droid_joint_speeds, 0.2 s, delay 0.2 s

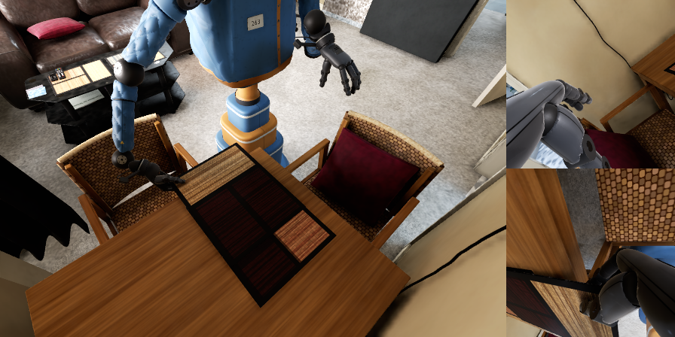R joints -22 44 7 50 -48 66 -127, 262 -521 3, 73 69 6, 5 3 -100, 1, tips 17 35 123, 24 52 125, 6 52 123, -13 51 121. L joints 20 6 -44 128 -20 -98 38, 438 50 256, 26 0 -97, -97 0 -26, 96, tips 17 13 122, 29 -106 123, 6 -107 125, -18 -107 121. Torso joints 435. Camera 842 -641 757, -49 38 -79, 63 77 -1

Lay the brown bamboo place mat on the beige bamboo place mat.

[-0.53, 0.03, 0.18, 0.40, 0.00, -0.25, 0.02, 0.83, 0.000, -0.036, 0.000, 0.006, 0.049, 0.000, 0.000, 0.039, 0.005, -0.006, 0.044, -0.001, 0.00, 0.00, 0.00, 0.00, 0.00, 0.00, 0.00, 0.00, 0.000, 0.000, 0.000, 0.000, 0.000, 0.000, 0.000, 0.000, 0.000, 0.000, 0.000, 0.000, 0.000]
